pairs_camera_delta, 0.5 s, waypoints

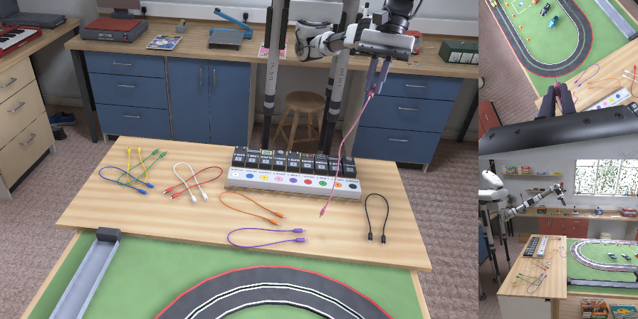R 307 -165 866, -25 96 15, -89 -29 36, 12. Base. Camera 890, 2 -81 -58

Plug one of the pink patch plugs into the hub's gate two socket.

position x=-1 y=+0 z=+0 rotation rx=+0.0 ry=+0.0 rz=-0.1 grip=-12 | base forward=+0 left=+0 turn_left=+0.0
